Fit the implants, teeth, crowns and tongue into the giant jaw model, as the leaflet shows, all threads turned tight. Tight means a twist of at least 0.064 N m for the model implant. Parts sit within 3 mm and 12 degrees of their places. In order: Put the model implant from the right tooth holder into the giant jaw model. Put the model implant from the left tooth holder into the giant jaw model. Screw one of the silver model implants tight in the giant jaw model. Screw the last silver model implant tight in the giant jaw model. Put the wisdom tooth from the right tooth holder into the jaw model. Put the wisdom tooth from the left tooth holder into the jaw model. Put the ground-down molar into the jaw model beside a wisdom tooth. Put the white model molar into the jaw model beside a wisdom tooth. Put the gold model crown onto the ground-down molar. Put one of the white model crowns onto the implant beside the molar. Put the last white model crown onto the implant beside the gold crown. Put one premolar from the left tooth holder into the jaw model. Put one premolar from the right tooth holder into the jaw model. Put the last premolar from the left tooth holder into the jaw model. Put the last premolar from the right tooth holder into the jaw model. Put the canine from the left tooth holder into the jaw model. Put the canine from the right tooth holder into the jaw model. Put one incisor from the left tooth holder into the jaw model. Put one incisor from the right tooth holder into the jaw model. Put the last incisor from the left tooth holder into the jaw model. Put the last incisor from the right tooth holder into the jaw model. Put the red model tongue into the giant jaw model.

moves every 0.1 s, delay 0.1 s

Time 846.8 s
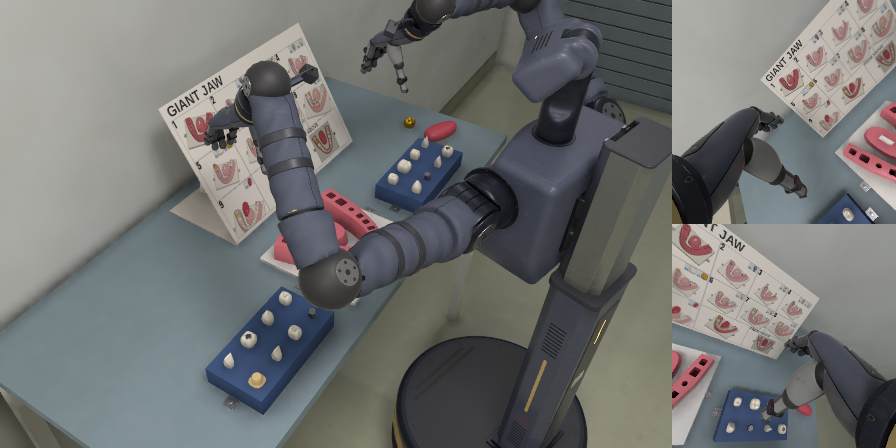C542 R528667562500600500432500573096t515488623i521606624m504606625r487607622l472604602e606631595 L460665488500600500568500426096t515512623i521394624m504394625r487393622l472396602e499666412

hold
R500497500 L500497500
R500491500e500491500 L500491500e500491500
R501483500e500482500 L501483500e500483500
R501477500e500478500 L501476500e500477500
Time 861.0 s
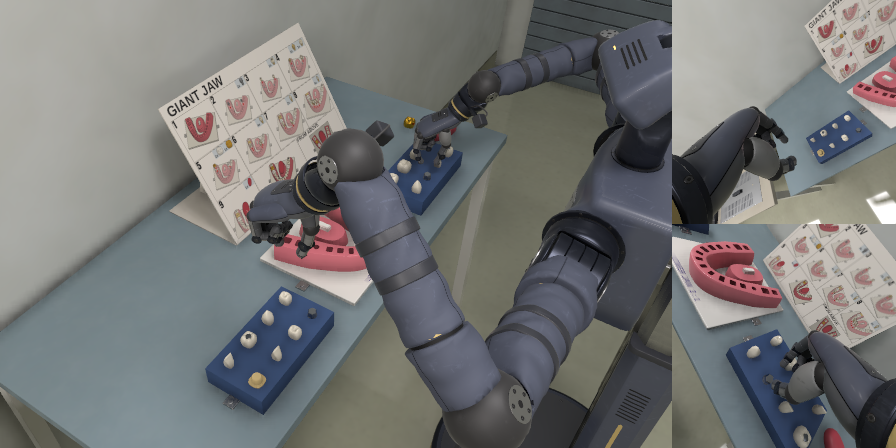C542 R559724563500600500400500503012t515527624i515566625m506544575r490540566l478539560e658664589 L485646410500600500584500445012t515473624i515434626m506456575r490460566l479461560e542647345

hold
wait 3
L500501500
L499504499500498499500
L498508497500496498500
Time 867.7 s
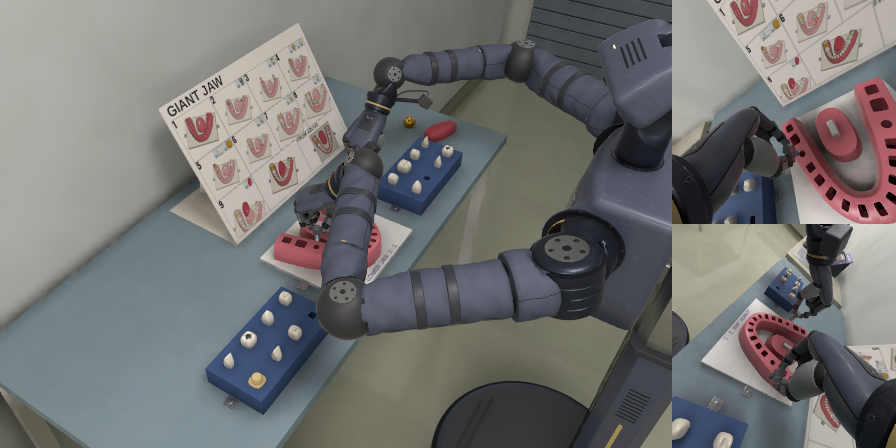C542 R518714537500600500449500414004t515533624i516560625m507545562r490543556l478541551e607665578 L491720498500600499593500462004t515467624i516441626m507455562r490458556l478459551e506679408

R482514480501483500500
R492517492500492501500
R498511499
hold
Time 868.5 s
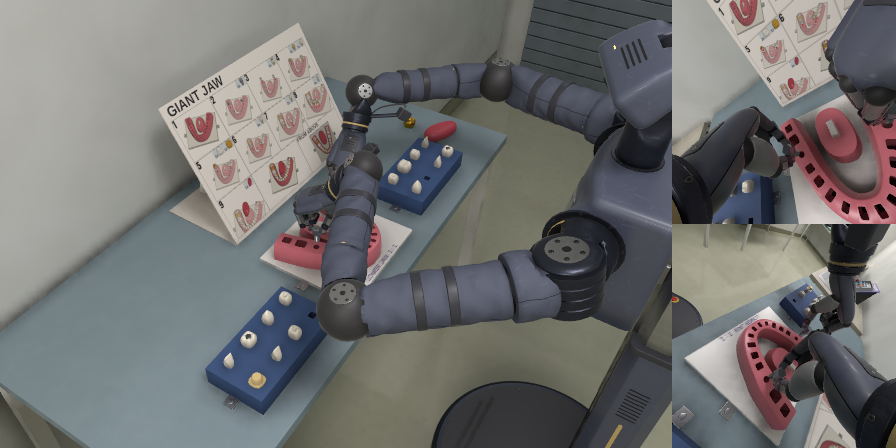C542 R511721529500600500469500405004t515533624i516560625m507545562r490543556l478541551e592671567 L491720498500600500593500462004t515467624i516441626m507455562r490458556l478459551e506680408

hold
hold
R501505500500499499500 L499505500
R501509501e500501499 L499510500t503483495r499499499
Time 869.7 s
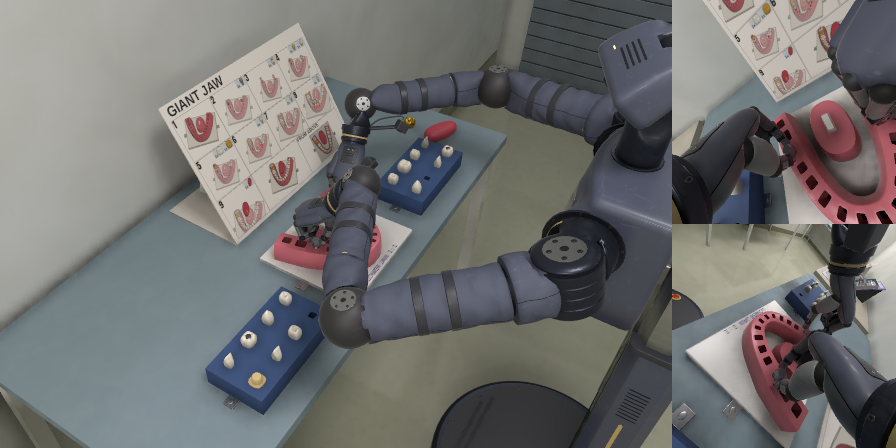C542 R511729530500600500470500405004t515534624i516560625m507545562r490543556l478541551e592675566 L491729498500600500593500462004t516468624i516441626m507455562r489457556l478458551e507684408

hold
R500501501501520500500 L500501500500520499500e500494484
R500501501501539500500i502485495l500501500e526483524 L501501500500539499500t502484495i503515494
R500501501500542501500 L501501500500541500500t501485495i502515495
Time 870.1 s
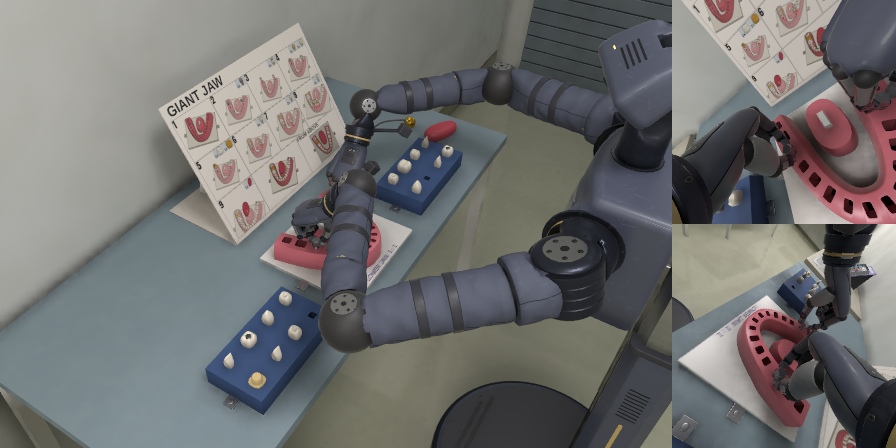C542 R511729530501600501451501413004t515534624i516560625m507545562r490543556l478541551e594674568 L491729498500600500583500444004t517468624i516441626m507455562r489457556l478458551e507683405

R500501501500537501500t502514495i502486495e515474513 L501501501501537500500e501490482
R500501500500534500500t502513496 L501502500501534500500
R500501500500532500500 L500502500500533500500t501487496i502515495
R501501500500531500500e499480498 L500501500500532500500t501488496i502514495
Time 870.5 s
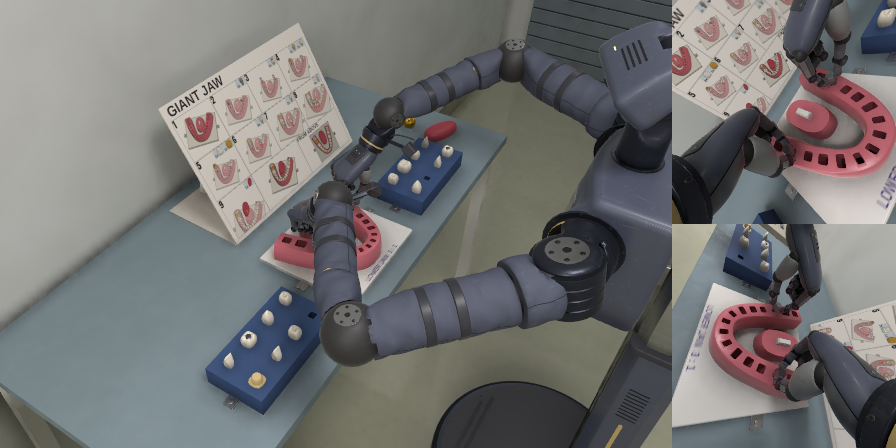C542 R511729530501600501412501452004t516534624i516560625m507545562r490543556l478542551e601663574 L491729498500600500542500409004t516467624i515440626m507455562r489457556l478458551e507679396

R501501500499530500500e500497500 L500501500500531499500
R500501500499530500500e500513501 L500501500500530499500
R500501500500535500500e495524498 L500501500500534500500
R500501500501540500500 L501501499500540500500t501486496i503515495
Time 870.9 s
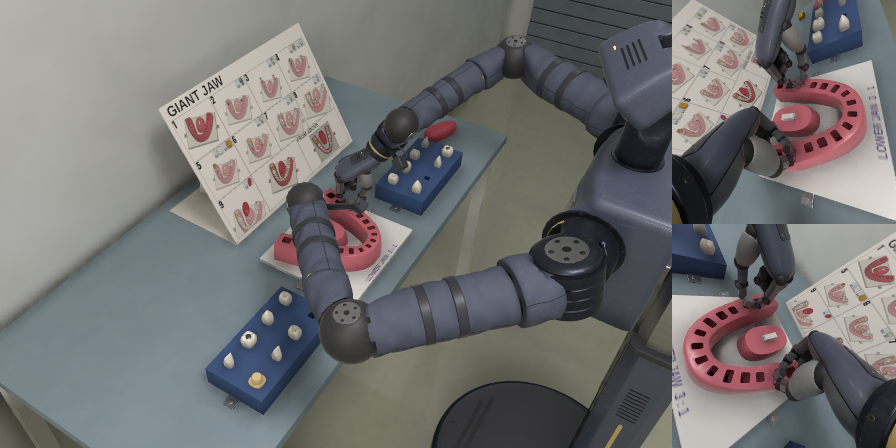C542 R511729529501600500400501496004t516534624i515561625m507545562r490543556l478542551e601660574 L491729498500600500495500400004t517467624i516441626m507455562r489457556l478458551e507678397

R500501500501544500500 L500502499500544500500
R500501500500550500500 L500502499500549500500
R500501500500549500500t501509497i502490497 L500501500500548499500t500491497i501511496
R500501500501532500500t500503499i500497499 L500501500499532499500t500497499i500503499
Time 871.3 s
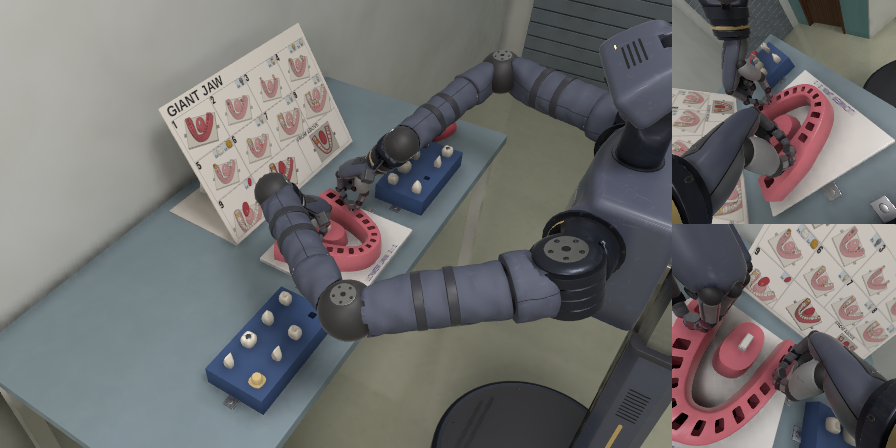C542 R511729529500600500421500561004t516534624i516560625m507545562r490543556l478542551e593666568 L491729498500600501433500426004t516467624i516440626m507455562r489457556l478458551e506681409

R500501500501508499500t500499500i500501500 L501501500499508500500t500501500i500499500
R501501500500478499500t501499500i500503500 L500501500499478501500t500502500i500498500e499498477
R501501500500457499500t501498500i500504500e526496525 L500501500499457501500t500503500i500497500
R501500500500452499500t500498500 L500499500500452500500t500504500i499495500m500500501r500500501
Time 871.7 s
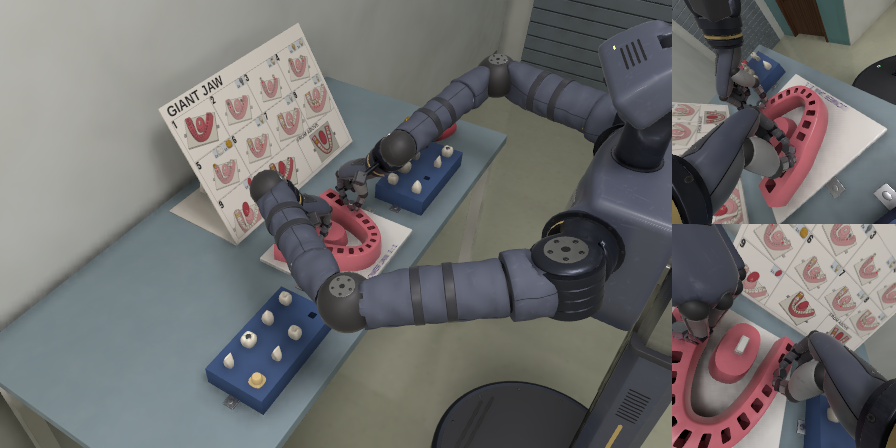C542 R511730530500600500417500556007t516531624i516563625m507545562r490543556l478542551e591668566 L491730498500600500437500422008t516469624i516438626m507455562r489457556l478458551e506681413

R501498500500454500500e524493520 L500499500501454500500i499495499m500500502r500501502l500501501
R501499500499458500500t500499500m500500501e518490513 L500500500501458500500t499501500i499497499m500502507r500502506l501502505e501496481
R500499501499462500500t500499500m500499502r500499502l500499501 L500499500501462500500m500502508r500501504l501501504e502491481
R500499501499465500500m500499505r500498504l501498503 L501499500501465500500i500501500m500500505l500501503e501495490
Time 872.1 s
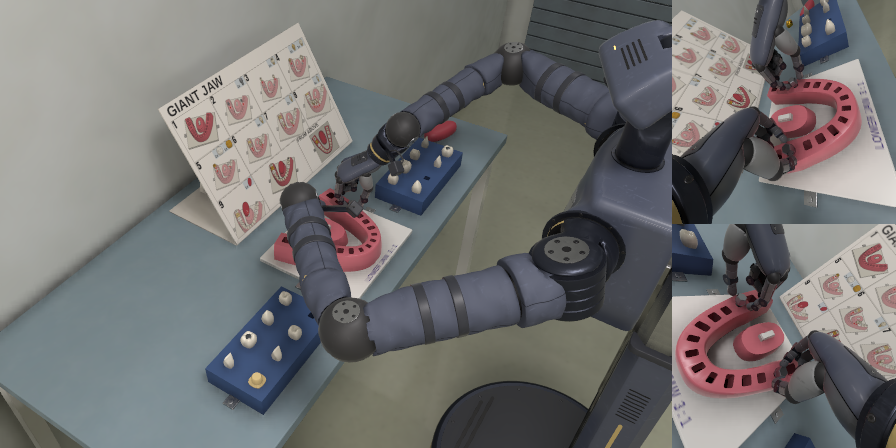C542 R511730529501600501400501493010t516530624i515565625m506545563r490543556l478542551e600665574 L491730498500600499499499400013t516473624i515433625m507456567r490459560l478460554e507679398

R500499500499466500500t499498500r500499503l501498505 L501499500500466500500m499499504r501502503l501502503e502508496
R499499501499466500500i499501500r500499506l501499503 L500500500500466500500m500500502r501502504e504522502
R499499501499467500500m500498504r500499505l501498503e496522497 L499500501500466500500m500500502r500501503l501500502e505527507
R499500500500466500500t499504500i500496500m500500507r500499506l501499505e492533492 L499501500500465500500t500496500i500504500m500500502r500499503l500499502e505528514
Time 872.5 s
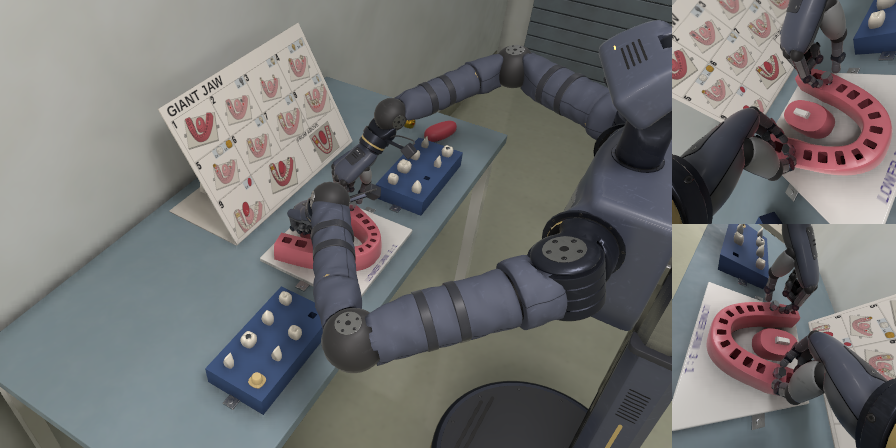C542 R511730530501600501417501445012t515528624i515566625m507544567r490541562l478540555e602667575 L491729498500600500549500413012t515472624i515434625m506456572r491461564l479462558e508682396

R500500500500460501500l500500504e484540483 L500500500500461500500
R500500500500456500500t500504500i501495500 L500500500499457500500t499496500i500504500
R500501500500467500500t500504500i500501500 L500500500499467501500t500499500i501505500m500500501
R500500500500484500500t500502500i500499500 L501500500499484501500i500501500
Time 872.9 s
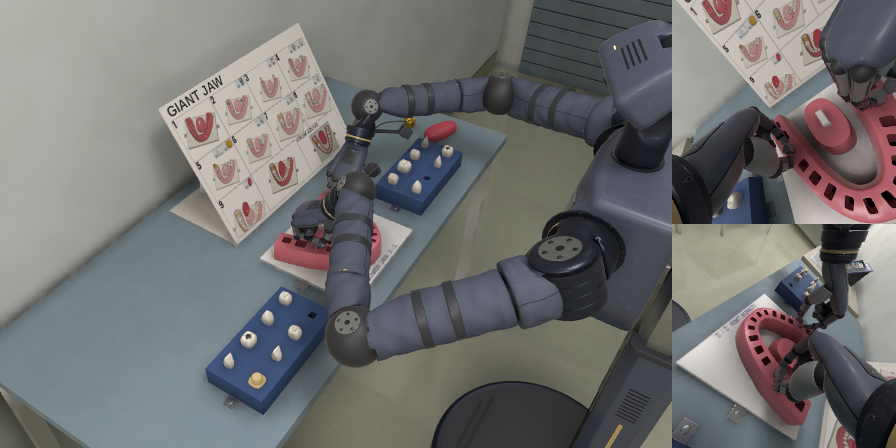C542 R511730530500600500462500408006t515532624i515563626m507544574r490540566l478539560e595680568 L491729498500600501589500454007t515469624i515438625m506456574r490460566l479461559e509691404

R501500500500509500500t501504499i501494499m500500499r500500499l501500499 L501500500499509500500t501494498i501505498m500500499r500500499l500500499
R500500500501533500500t501509497i502488497m500500497r500500497l501500497 L501500500499533500500t501488496i501510496m500500497r500500497l500500497
R501500500501543500500t502513495i502486495 L501500499500543500500t501486496i502512496l501500497
R501500500500542501500t502512496m500500497r500500497l501500497 L500500500500543500500m500500497r500500497e500487476
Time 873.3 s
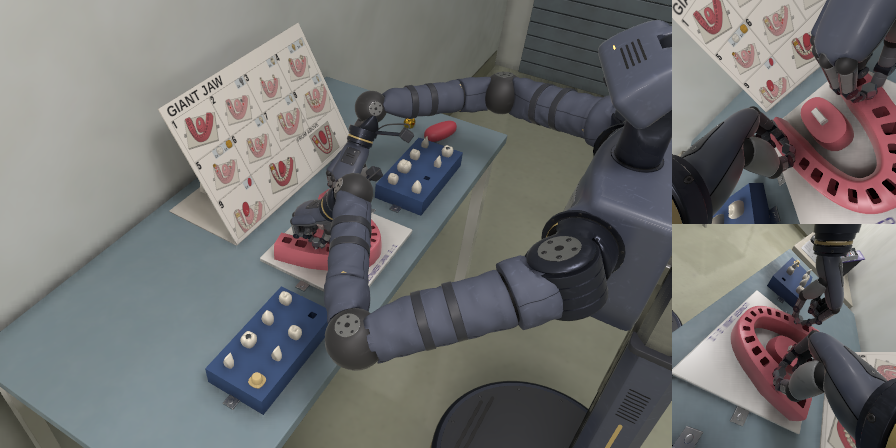C542 R511730530501600501440501420004t515534624i516561626m507544572r490540564l479539558e597681570 L491730498500600500575500434004t516467624i516440625m506456572r491460564l479461557e509691403

R500500500500540501500t502513496i502486495m500500497r500500497e515493512 L500500500500541499500i502512496m500500497r499500497l501499498
R501500500500540501500m500500497r500500497l500500498e510505506 L500500500501540499500m500500497l500499498
R501499500500541501500m500500497r500500497l500500498e505520499 L500500500501540500500m500500497r500500497l500500498
R500499500500541501500m500500497r500500497l500500498 L500499500501541500500m500500497l500500498
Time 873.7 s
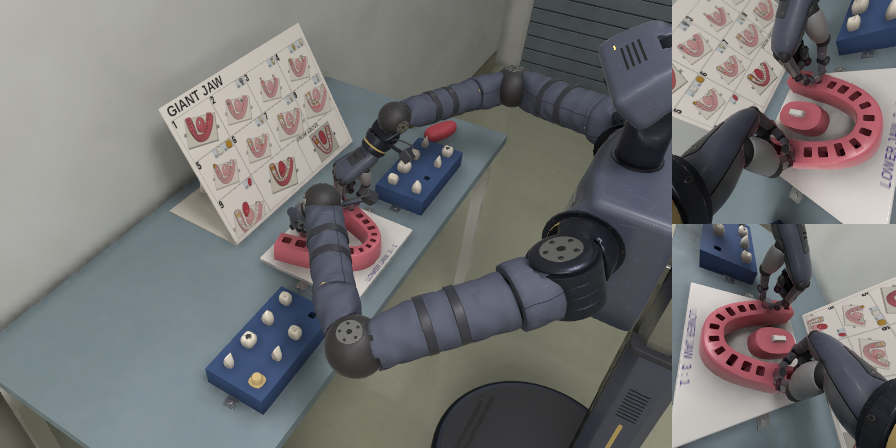C542 R511730530501600501405501469003t515534624i516561625m507544569r490540561l479539555e604679575 L491730498500600500523500403004t515467624i516440625m507456569r490460561l479460555e509687396

R500500500500543501500 L500500500500543500500m500500497r500499497l500499498
R500500500500545500500m500500497r500501498l500501498 L500500500500544500500
R500500500501548500500 L499500500500547499500m500500497r500499498l500499498
R499500500501551500500 L499500500500552500500
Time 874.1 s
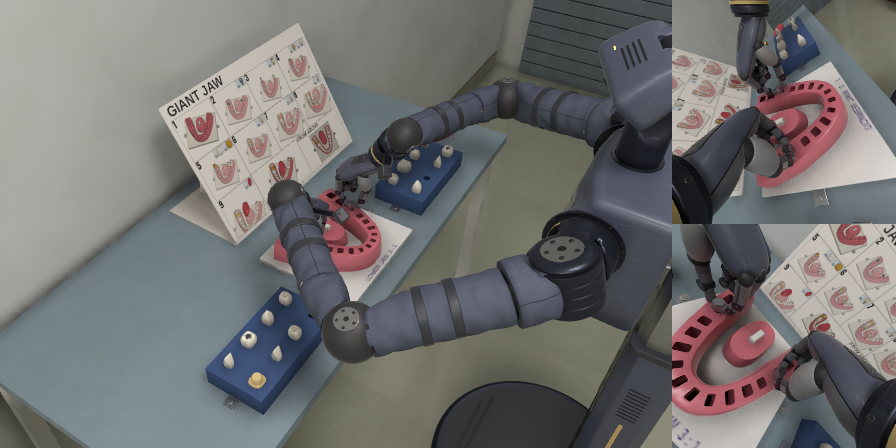C542 R511730530501600500406501535003t515534624i516561625m507544565r490540558l479540552e600685571 L491730498500600500458500409004t515467624i516440625m507456565r490459558l479459552e508687403

R499499500501542500500t501506498i501493498 L500500500501543500500t500494498i501506498m500500499l500500499
R500499500501523500500t500501500i500501500m500500501r500499501l500499501 L500500500500523500500t500501500i500501500m500500502r500500501l500500501
R500499500501496500500t500499500i500502500 L500499500499496500500t500502500i500499500e499496496
R500500500500468500500t501498500i500503500 L500500500499467501500t500502500i500497500e499500467
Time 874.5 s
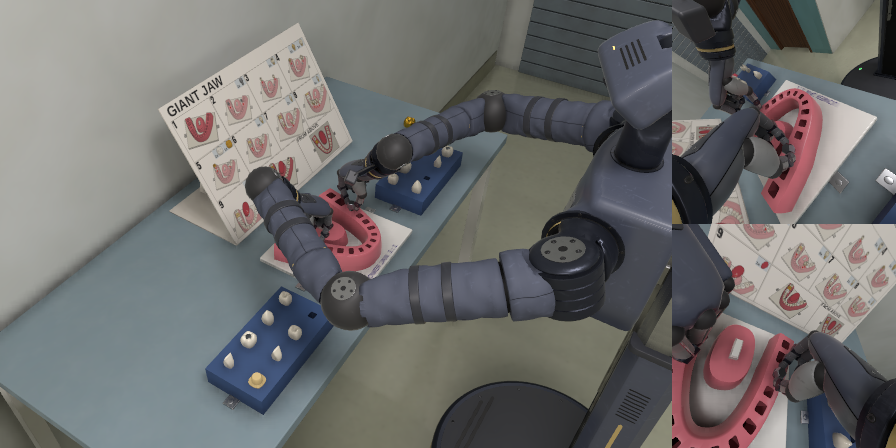C542 R511730530500600500432500574006t514532624i516562625m507544565r491540558l478540552e591688562 L491730498501600501421501439006t516468624i516439625m507456565r490459558l478459552e507686419

R500500500500453499500i500503500 L500500500499452501500t500502500
R501499500500451500500e526492524 L501500499500451500500
R500499500500453500500t500499500e522488520 L501500500501454500500
R500500500499455500500e515488514 L500500500501457500500m500500501r500500501l500501501
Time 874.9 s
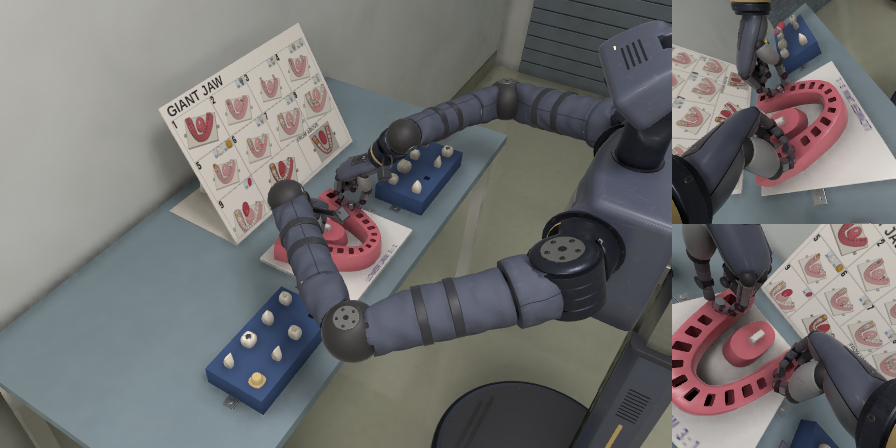C542 R511730530501600501401501517009t515530624i516565625m507544565r491540559l478539553e600685571 L491730498500600499477499403009t516470624i516436625m507456566r490459558l478459552e508686403

R500500500499457500500m500500502r500500501l500500501 L500500500501459500500e504505485
R500499500499459501500t499498500i499500500m500498504r500500503l501500503 L501499501501459500500t500501500i500499500m500501503r500500503l500500503e507520495
R500499501499459501500i499501500m500498504 L500500500500459500500t499502500m500502504r500500504l500500503e509531506
R500499501499459500500t500501500i499500500m499500507r499501506l500500505 L500500500500459500500t499499500i499500500m499500507r500501506l501501506e509533515
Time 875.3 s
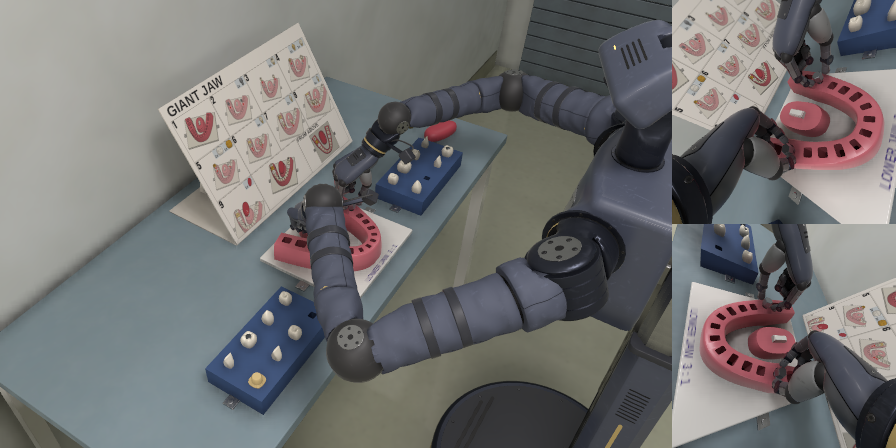C542 R511730530501600501411501454010t515529624i515565625m507543568r491540561l479539555e604682574 L491730498500600500538500408010t516471624i516435625m507457568r490459561l478460555e510689396

R499500500499457500500t500505500i500496500l500500504 L500500500500457500500t500496500i500503500
R499500499499454500500l500500503 L500500500499454500500
R500500499499461500500t500504500i501495500r500500501 L500500500499461500500t500499500i500504500
R500500500500478500500t500501500i500498500 L500500501499478500500t500502500i500504500
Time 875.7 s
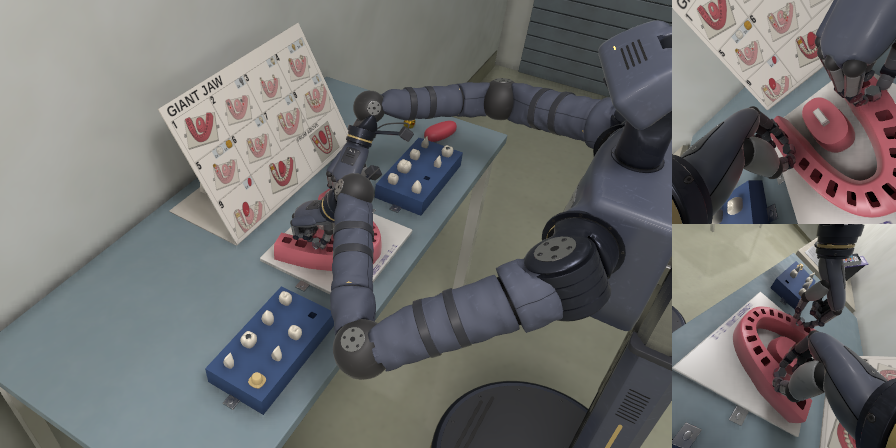C542 R511730530501600500458500409007t515532624i515563626m506543574r490540566l479539559e596684568 L491730498500600501587500450007t515469624i516437625m506457574r490460566l479461560e512699404

R500500500501492500500t501506498i501493498m500500499r500500499l500500499 L500501500499491500500i500504500
Rt501511496i502488496m500500497r500500497l501500497 Lt500495499i500503499l500500499
R500500500500500500500t501513495i502487495 Lt501488497i501508497m500500497r500500497l500500497
Rt501513496i502487496m500500497r500500497l501501497 L501500500t501485496i502512496l501500497
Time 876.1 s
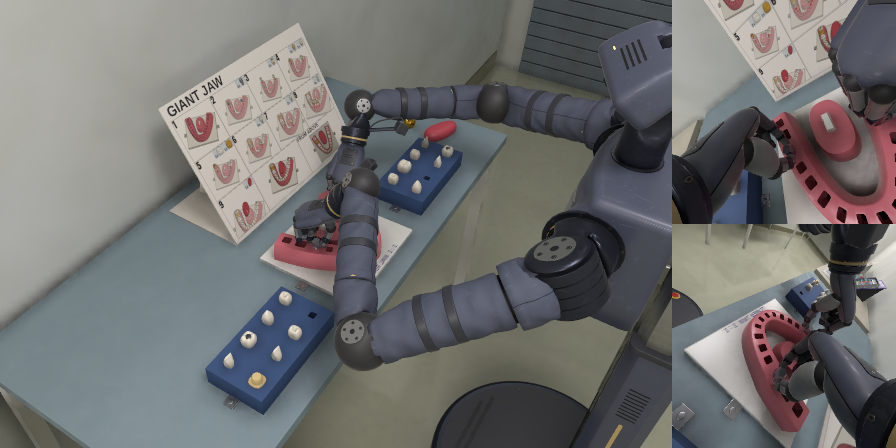C542 R511730530500600500470501405004t515533624i516561625m506543572r490540564l479539558e592684564 L491730498500600501593500462006t515469624i516440625m506456574r490460566l479461559e513701409

Rm500500497r500500497 Li502511496m500500497r500500497
Rm500500497l500500498 Li502512496m500500497r500500497l501499498
R501499500500502500500t501513496m500500497r500500497l500500498 L501500500500502500500m500500497l500500498
R501499501501518500500 L501500500500518500500m500500497r500500497l500500498
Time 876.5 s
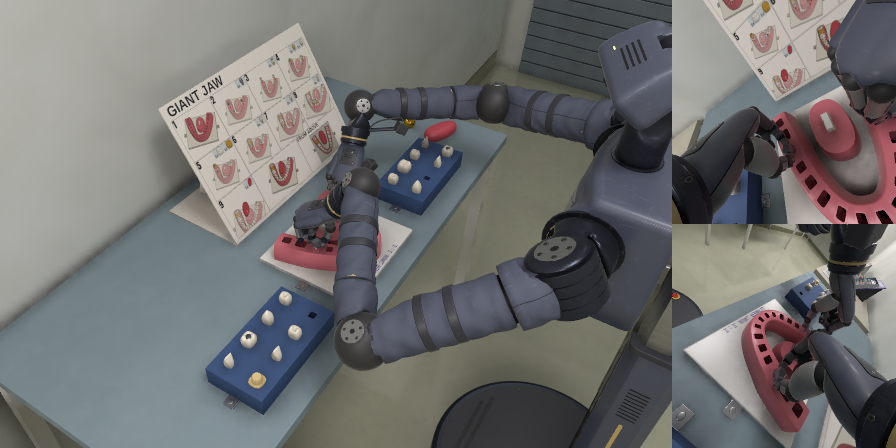C542 R511730530500600500469500405004t515533624i516560625m506544569r490540561l479540555e592684564 L491730498500600500592500462004t515468624i516441625m506456570r491460561l479460556e513701409

R500500501501537500500m500500497r500501497l500501498 L501500500500537500500m500500497r499500497l500500498
R501500500500544501500e526495523 L501500500500544500500
R501500500500543501500m500500497r500501498l500501498 L500500500500543500500t502487496m500500497r500499498l500499498
R500500500500541501500e515496511 L500500500501542500500e497486485
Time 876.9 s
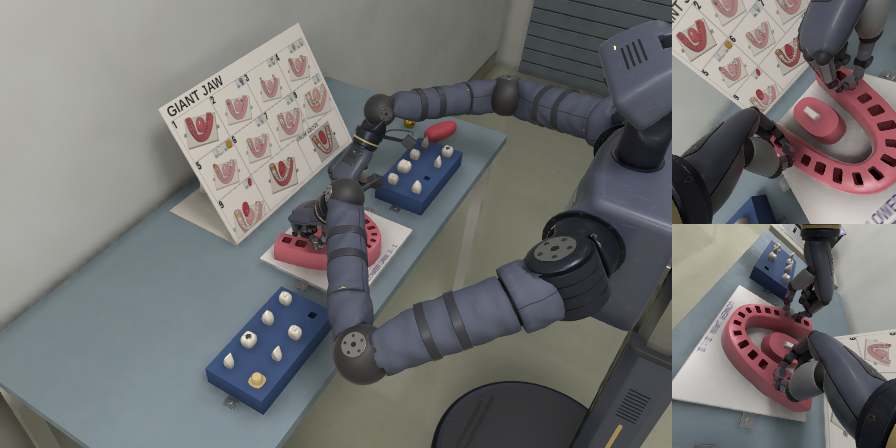C542 R511730530501600501426501433003t515534624i516561625m506544565r490541558l478541552e600683572 L491730498500600499561499421004t514467624i516440625m506456566r490460558l479460553e512698401

R500500500500542501500e509511503 L500500499501542500500m500500497
R500500500500543500500t502513496m500501499r500501499l500501499 L500500499500543500500m500499498r499499499l500499499
R500500501500545500500 L500500500500544499500
R500500500500546500500 L500500500500546499500
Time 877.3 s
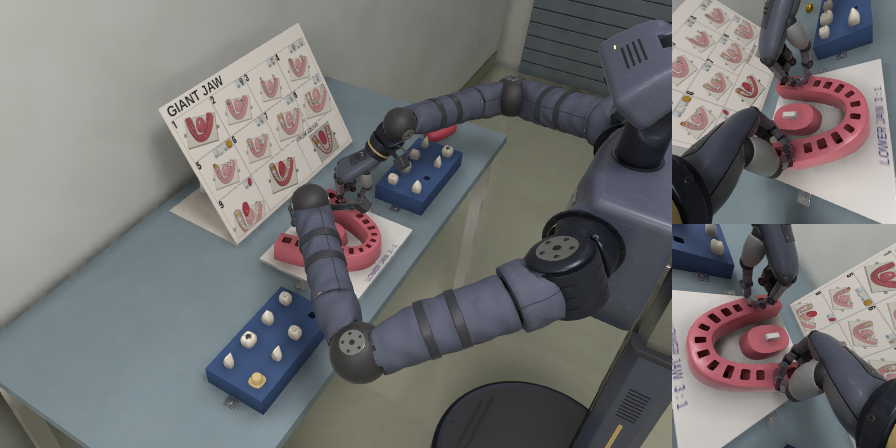C542 R511730530501600500400501491004t515534624i516561625m506544563r490542556l478542551e604685574 L491730498499600499500499400004t515467624i516440625m506455563r490459557l478459552e511693398

R500500500500548500500 L500500499500548500500r500499499
R500500500500551500500 L500500500500551500500
R500500500501549500500t501509498i501491497r500501500 L500500500500549500500t501492498i501509497
R500500500501532500500t500503499i500497499r500501500 L500500500501532500500t500498499i500503499
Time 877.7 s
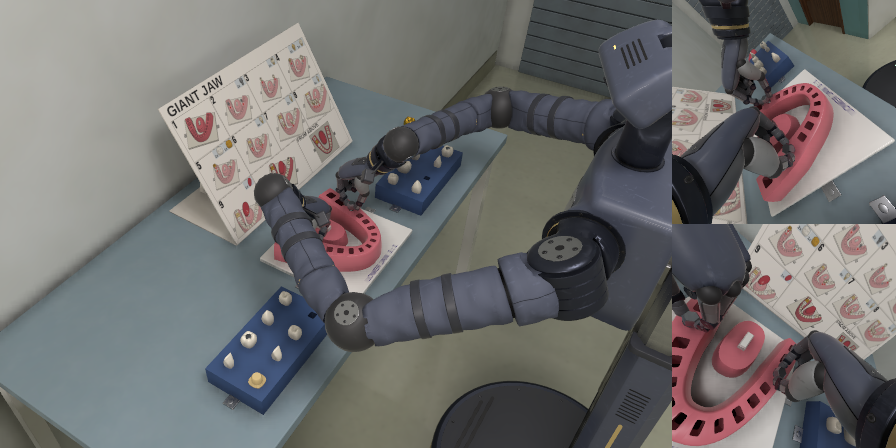C542 R511730530500600499421500561004t516533624i516561625m506545563r490542556l478542551e596688566 L491730498500600500433500426004t515467624i516440625m506455563r490458556l478459551e509692412

R500500500501508500500t500499500i500501500r500499500 L500500500500508500500t500501500i500499500r500501500
R500500500501478499500t500499499i500503500r500499500e511493514 L500500499499478500500t500502500i500498500
R500500500500456499500t500498500i500504500 L500500500499456500500t500503500i500497500
R501500500499449499500t500498500 L500500500500449501500t500502500e503504453
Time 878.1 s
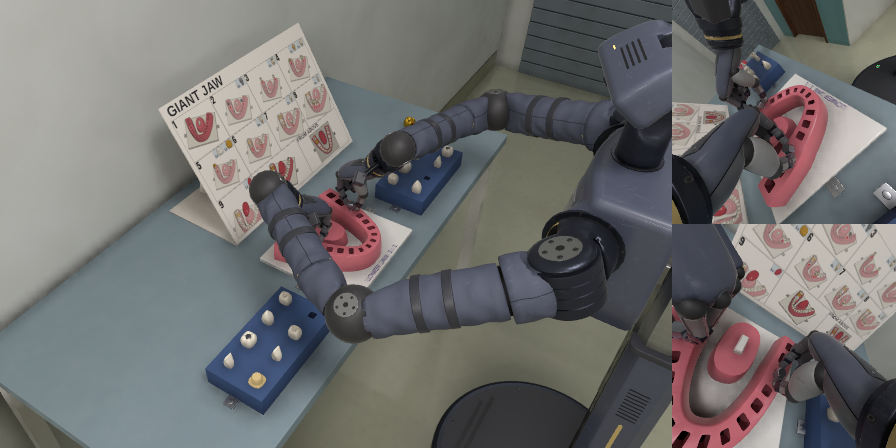C542 R511730530501600501418500557008t516531624i516563625m506545563r490542556l478542551e593688564 L491730498500600499437500423008t515469624i515437625m506455563r490459556l478459551e509691416

R501499500499449500500e525490523 L501500500501449501500
R500498500499452501500m500500502r500499502l500499501e518487517 L501499500501453500500
R500499500499457501500t500499500m500500504r500499506l501498505 L501499500501457500500m500500501r500500501l500500501e508514485
R500499500499459500500t500499500m500497506r500499505l500498504 L500500501501459500500i500499500m500500502r500501502l500501502e512529498
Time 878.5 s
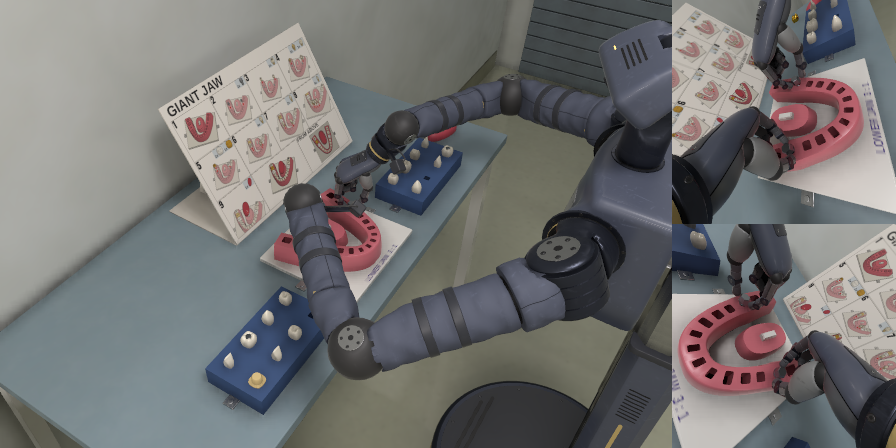C542 R511730530501600501401501487011t515529624i516565625m506545564r490541557l478541551e603684573 L491730498500600499505499400010t515471624i515435625m506455563r490459556l478459551e510692399

R500500501499459500500i499500500m500499507l501499505 L500501501501459500500t500501500m500502506r500501506l501503503e512530507
R499499500499459500500t500499500m500501504r500500502l501499504 L500500500500459500500m500501504r500500504l501503503
R499500500499458500500t500504500i500496500m500501505r500500505l501499504 L500499500500458500500t500497500i500505500m500501509r500500507l501501506
R500500500499455500500i500495500 L500500500499455501500i500505500
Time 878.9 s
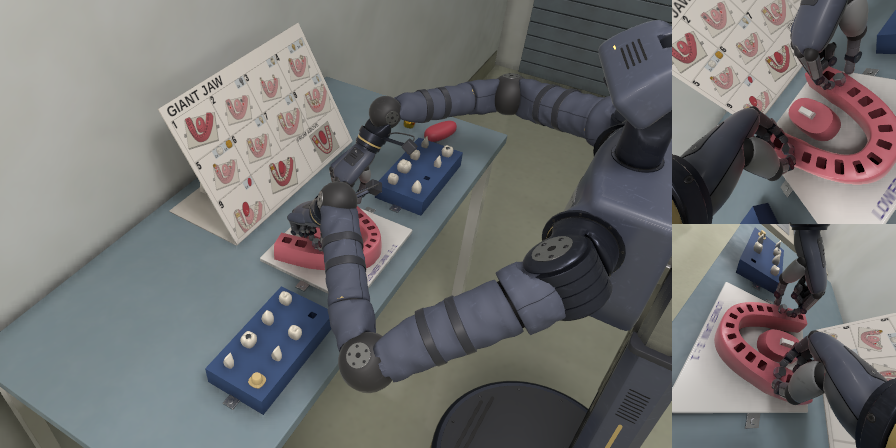C542 R511730530501600501427502431011t515529624i515566625m506544571r490540563l479539558e602683573 L491730498501600501563500422011t515471624i515434625m506456568r490460562l479462555e514703400

R500500499499458500500i500497500 L500500500499458501500i500505500
R500500500500474501500t500503500i500500499 L501500501500474500500i500503499
R500499500500495501500t500503499i501495498 L501500501499495500500t501493498i501507497m500500498r500500498l500499499
R500499500501521500500t500508498i501489497m500500497r500500497l500501498 L501500500499521500500t502488497i502511496m500500497r500500497l500500497
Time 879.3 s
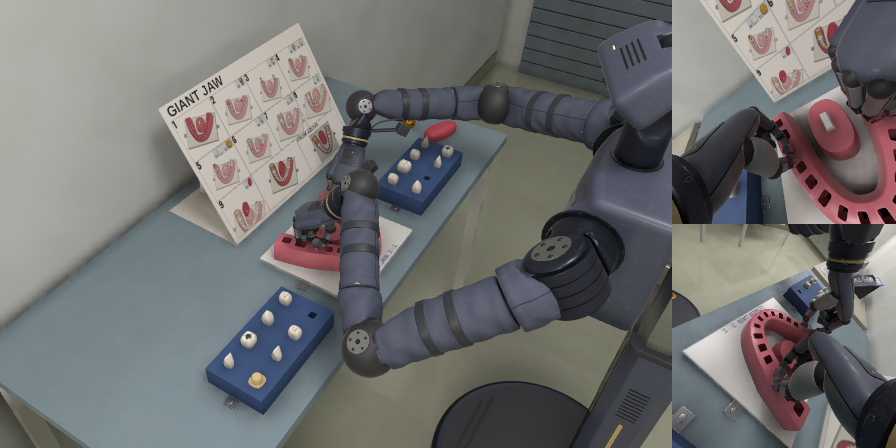C542 R511730530500600500467500405006t516532624i515563625m506544574r490540566l479539559e593685565 L491730498500600501592500460006t515469624i515439625m506457574r490460566l479461559e516707410

R500500500501540500500t501512496i502485496l500500497e526498523 L501500500499540500500t501487496i502512496m500500497r500500497l501500497
R501500500500544500500i502487496m500500497r500500497l501500497 L501499500500544500500m500500497r500500497l501500497
R501500501499542501500t501513496i502487496m500500497r499500497l501500497 L501499500501543500500i502512496m500500497r500500497
R500500501500541501500m500500497e513497510 L500500500501542500500m500500497r500500497l500500498e496486486
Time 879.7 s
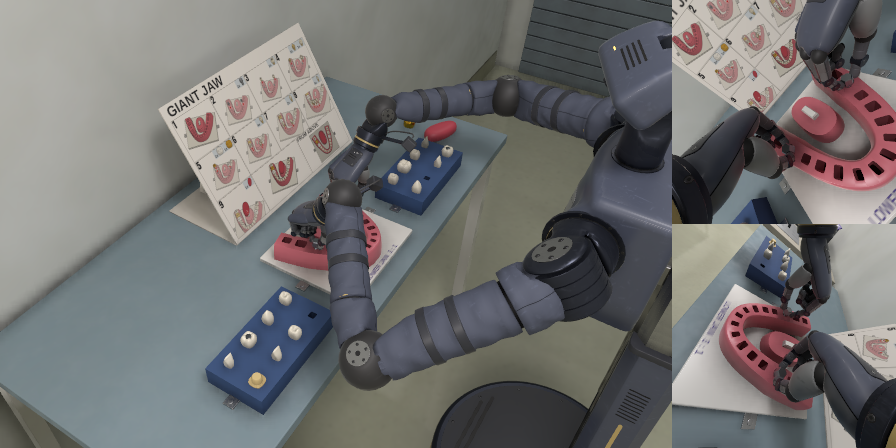C542 R511730530501600501423501436004t515533624i516561625m507544571r491540563l479539556e601684572 L491730498500600499557499418004t515467624i516440625m506457570r490460562l479461555e515704402

R501500500500541500500m500500497r500500497l500500498 L500500500501541500500m500500497r500500497l500500498
R501500500500541500500m500500497r500501497l500500498 L500499500500540500500
R500500500500543500500 L500499500500543500500m500500497r500499497l500499498
R500500500500546500500m500500497r500501497l500501498 L500500500500547500500
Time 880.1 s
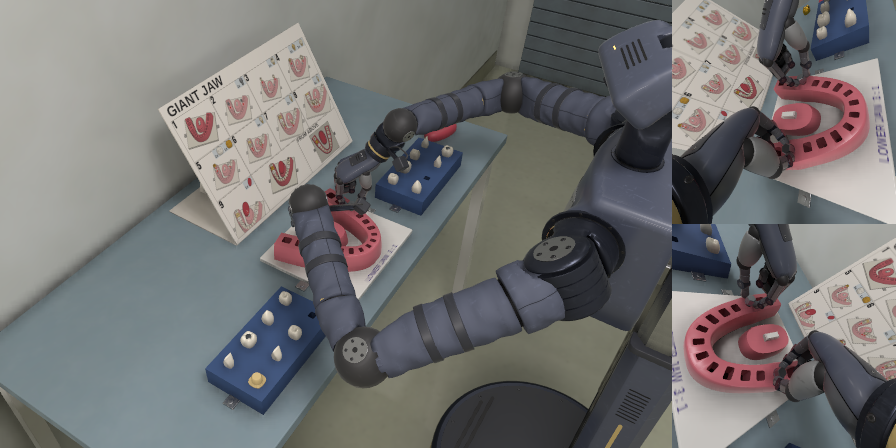C542 R511730530501600500400501494004t515534624i515561625m507544567r490541559l479539554e604683574 L491730498500600499498499400004t515467624i516440625m507456567r490460559l479461553e513699400

R500500500501550500500 L500500500500550499500m500500497
R500500500501553500500m500500497r500501498 L500500500500553499500m500499498r499499499l500499499
R500500500501546501500t500507498i501492498m500500499r500501500e472504473 L500499500500547499500t501493498i501508498m500500499r500499500e495482540
R500500500501527500500t500501500i500499500m500500501r500500501 L500499499500527500500t500499500i500501500m500500501r500500501l500500501
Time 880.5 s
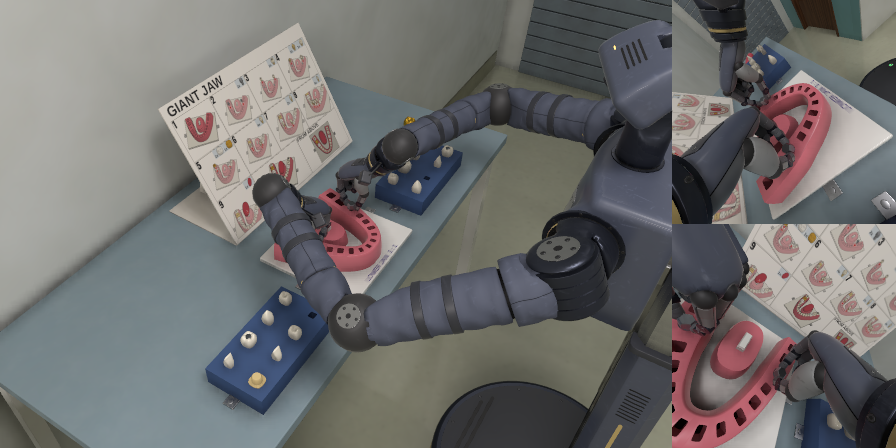C542 R511731530500600500423500564004t515533624i516560625m507544564r490542557l479540552e595686566 L491730498500600500430500429004t515467623i516440625m507456564r490459557l478459551e510695415

R500500500500502499500t500499500i500502500m500500502l500500501 L501499500500502500500t500501500i500499500r500501500l500501501
R500500500500473499500t501499500i500503500 L501500500499473500500t499503500i500498500
R501500500500454500500t501498500i500503500e527493527 L500500500499454500500m500500501
R501499500500449500500t500498500 L501500499500449500500t500501500
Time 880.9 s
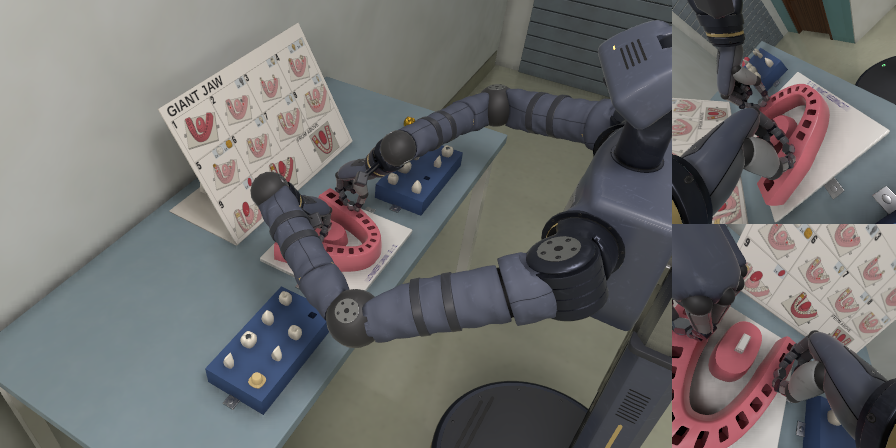C542 R511731530501600501416500554008t516531624i516563625m507544566r490541558l478540553e594686565 L491730498500600500440500420008t515469624i516437625m507456565r490460557l478460552e510694416

R501499500499449500500e524490521 L501499500500450500500
R500500500499453500500i499501500m500499503r500500502l501499502 L501500500501454500500i500500499e507510476
R500500500499457500500 L500500500501458500500e512523490
R500499500499459500500i500501500m500500502l500499502 L500500500500459500500e515530502
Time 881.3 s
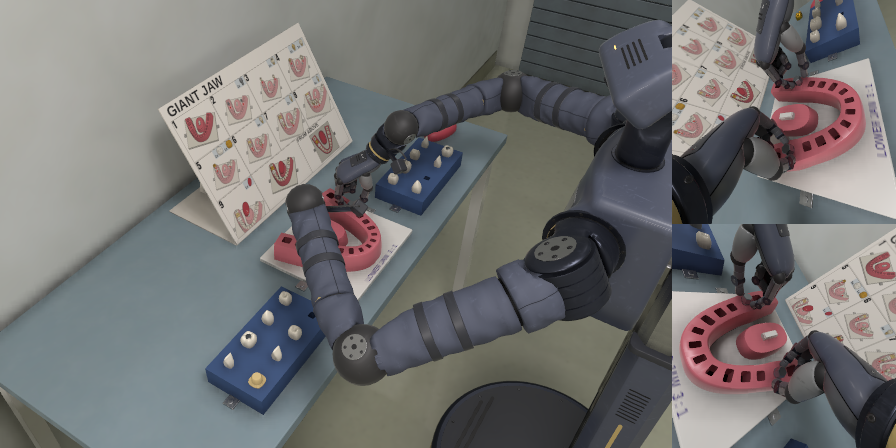C542 R511731530501600501401501483010t516529624i515565625m507543567r490541559l479540554e603682574 L491730498500600500508500400009t515470624i516437625m507456566r490460557l478460552e512698400

R499498501499460501500t499499500m500500502r500500502l500500502 L500500500500460500500m500500501r500500502l501500501
R499499500499461501500t499501500i500499500m499500505r500498505l500500505 L500500500500461500500t500501501i499497501m500500505r500501505l501501505e507516511
R500500500499459500500t499505500i500495500m499500505r500499506 L500500500500459500500t500497501i499501501m500500509r500500509l501501507
R500500500499456500500t500505500 L500501501499456500500
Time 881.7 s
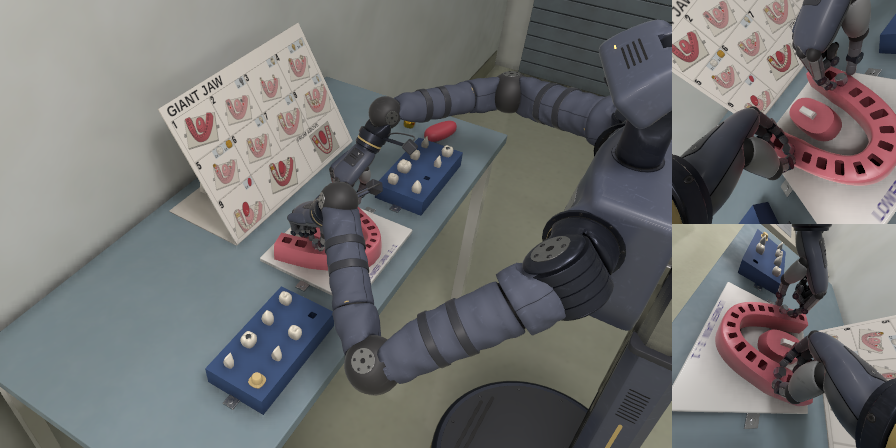C542 R511731530500600501429501430010t515529624i515565626m506543572r491540563l479539558e602682573 L491730498500600501564500423010t515471624i515435625m507456569r490460561l479461555e517707402

R500500499499460500500t500504500i500499500m500501502 L500500501499460500500t500495500i500505500
R500500499500475500500t501503499i501494498m500501501 L501499501499475500500t500498499
R500500500500490500500t501508497i502490497m500500498r500500497l500500498 L501500501499490500500t502493498i501504499m499500499r500500499
R500500500500497500500t501513495i502486495m500500497l501500497 L501500500499497500500t502488496i502508497m500500497r500500497l500500498
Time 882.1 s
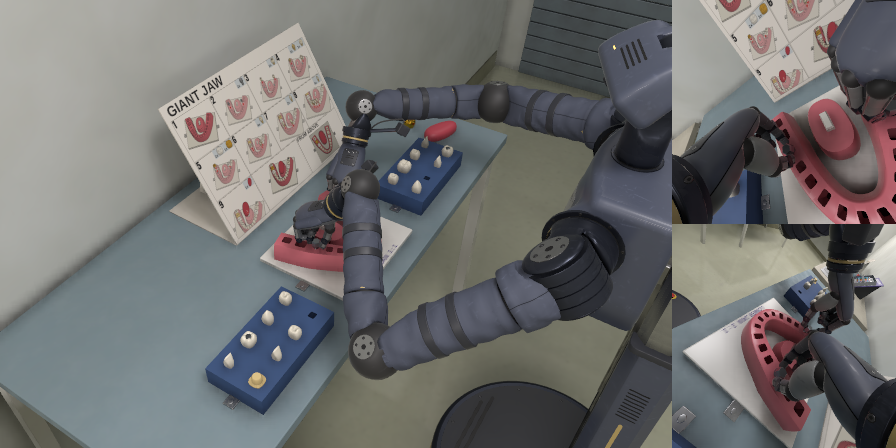C542 R511730530500600500469500405005t515532624i515562625m506544574r490540566l479539560e593684565 L491730498500600501592500461007t514469625i515438626m507456575r490460566l479461559e519712412

Rm500500497r500500497 Lt502484495i502513495
Rt501513496i502487496m500500497r500500497l501501497 Lm500500497r500500497l501500497
Rm500500497 Lm500500497r500500497
Rm500500497r500500497l500500498 Lm500500497r500500497l501499498
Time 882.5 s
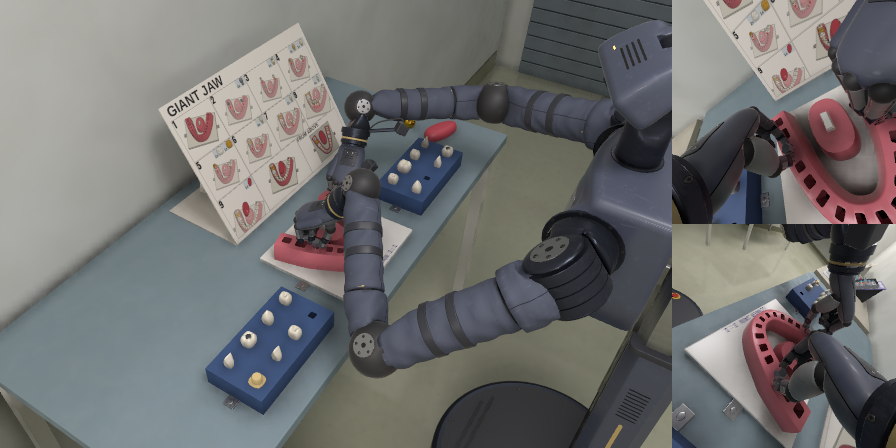C542 R511731530500600500470500405004t515533624i516561625m506544570r491540562l479540556e592684564 L491730498500600500593500463004t515467624i516440625m506456571r490460563l479461557e519712413

Rm500500497r499500497l500500498 Lm500500497r500500497l500500498
hold
Rm500500497r500501497l500501498 Lm500500497r500499497l500500498
hold
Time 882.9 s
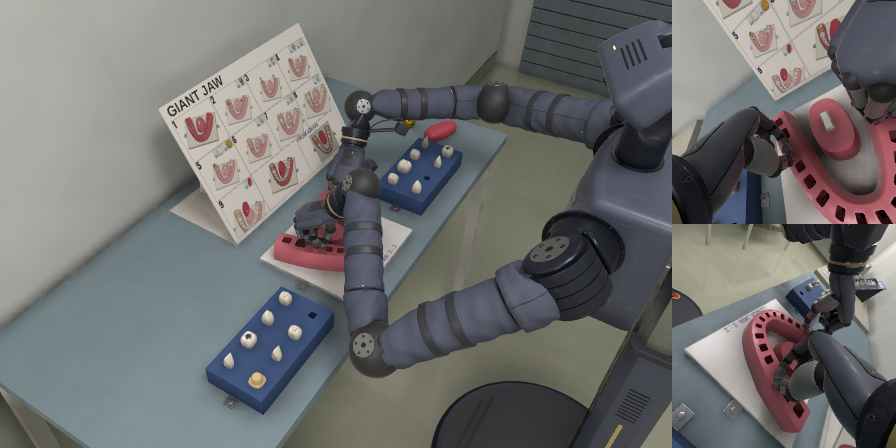C542 R511731530500600500470500405004t515533624i516561625m506544567r490540559l479540553e592684564 L491730498500600500593500462004t515467624i516440625m507456568r490460559l479461554e519712413

Rm500500497l500501498 Lt501486496m500500497r500499498l500499498
Rm500501498r499501499
L500499501500501500500m500500497r499499499l500499499
R500499500501515500500 L500499501500515500500
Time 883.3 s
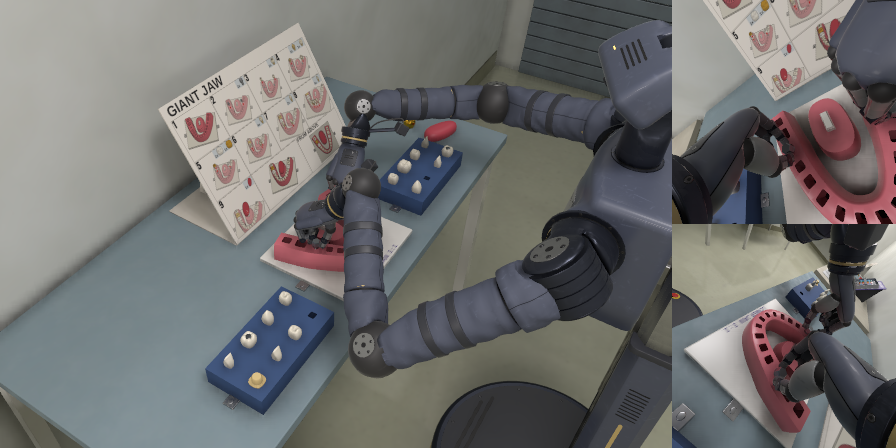C542 R511731530500600500470500405004t515533624i516561625m506545563r490541556l478541551e592684564 L491730498500600500593500462004t514467624i516440625m507456564r490459557l479460552e519712413

R500500501501534500500m500500499r500502499e524497522 L500499500500534500500
R500500501500543500500 L500499500500543500500m500499500r500499499l500499499
R500500501500542501500 L500499500501542500500
R500500500500540501500 L500499500501540500500
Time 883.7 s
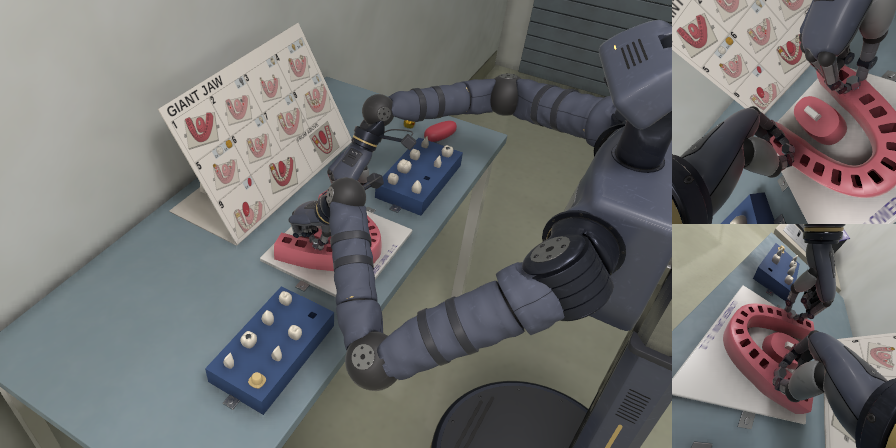C542 R511731530501600501428501431004t516534624i516561625m506545562r490543556l478541551e600683571 L491730498500600499563499423004t514467624i516440625m507455563r490458556l478459551e517709405

R500500500500540500500e510504505 L500499500501540500500e492484490
R500500501500541500500e504512499 L500499500501542500500e488475493
R500500501500543500500 L500499500501543500500e487474501
R500500500500546500500 L500500500500545500500
